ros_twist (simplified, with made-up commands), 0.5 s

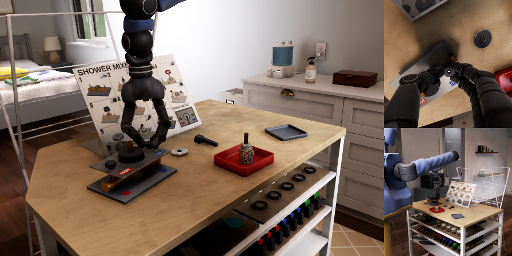R 783 42 92, -1 -2 -100, -67 -74 2, 12, tips 0 -18 177, 15 17 178, -15 16 178. Camera 233 694 420, 50 -80 -33, -85 -52 -4

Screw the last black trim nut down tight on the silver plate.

twist: {linear: {x: 0.002, y: -0.005, z: 0.001}, angular: {x: 0.00, y: 0.01, z: -1.90}}
gripper: {position: 0.000}
thumb: {thumb_x: 0.000, thumb_y: 0.000, thumb_z: 0.000}
index: {index_x: 0.000, index_y: 0.000, index_z: 0.000}
middle: {middle_x: 0.000, middle_y: 0.000, middle_z: 0.000}
